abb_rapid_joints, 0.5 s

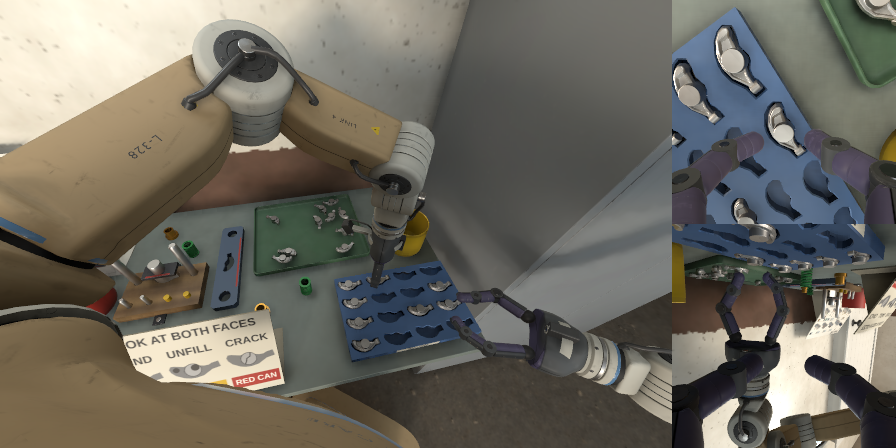R joints 77 58 -118 113 10 28 -31, 340 -92 948, 8 98 -17, -100 8 0, 30, tips 0 -24 146, 0 23 147. L joints 107 -3 -120 83 -61 19 3, 402 69 870, 0 0 -100, 99 11 0, 29, tips 0 23 146, 0 -23 146. Torso joints 478. Base. Head 25 47. Camera 96 31 1347, 62 29 -73, 42 -91 0
T_ROB_R: MoveAbsJ [77.1,57.6,-117.6,112.9,10.3,27.5,-31.2], vmax, fine, tool0;
T_ROB_R: g_MoveTo 30.1;
T_ROB_R: Set_thumb [0.0,-23.6,146.2];
T_ROB_R: Set_index [0.0,23.1,147.0];
T_ROB_L: MoveAbsJ [107.2,-3.2,-120.1,82.9,-60.9,19.2,3.4], vmax, fine, tool0;
T_ROB_L: g_MoveTo 29.1;
T_ROB_L: Set_thumb [0.0,23.1,145.8];
T_ROB_L: Set_index [0.0,-22.6,146.2];
Set_torso [477.7];
Set_base [0.0,0.0,0.0];
Set_head [24.7,47.0];

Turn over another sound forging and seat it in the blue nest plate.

T_ROB_R: g_MoveTo 30.2;
T_ROB_R: Set_thumb [0.0,-24.2,146.2];
T_ROB_R: Set_index [0.0,23.2,147.0];
T_ROB_L: MoveAbsJ [110.6,9.0,-126.4,79.0,-60.6,24.7,-13.1], vmax, fine, tool0;
T_ROB_L: g_MoveTo 29.3;
T_ROB_L: Set_thumb [0.0,23.3,145.8];
T_ROB_L: Set_index [0.0,-22.2,146.1];
Set_base [0.1,-0.1,0.0];
Set_head [24.5,46.9];
